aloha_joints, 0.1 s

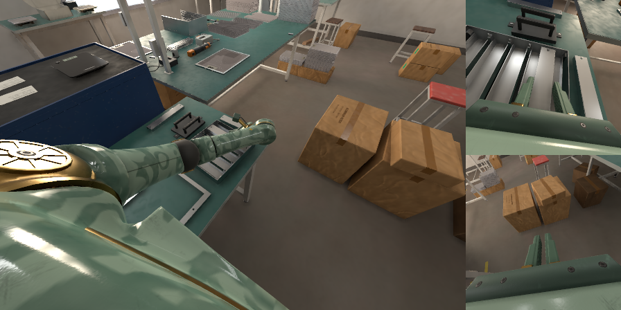R joints 41 68 -41 131 48 -87 -87, 527 -336 228, 80 -13 -58, -16 -99 0, 9. L joints 51 18 -48 61 41 -134 -20, 566 363 38, 6 80 -59, 100 -7 0, 37. Torso joints 295. Base. Head 35 52. Camera 145 43 574, 50 35 -79, 57 -82 0
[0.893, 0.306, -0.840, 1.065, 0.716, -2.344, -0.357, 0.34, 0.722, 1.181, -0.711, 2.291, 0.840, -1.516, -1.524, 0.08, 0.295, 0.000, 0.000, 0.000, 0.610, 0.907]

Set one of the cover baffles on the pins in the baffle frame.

[0.894, 0.306, -0.841, 1.063, 0.715, -2.342, -0.357, 0.48, 0.722, 1.182, -0.711, 2.292, 0.841, -1.516, -1.524, 0.09, 0.295, 0.000, 0.000, 0.000, 0.610, 0.907]
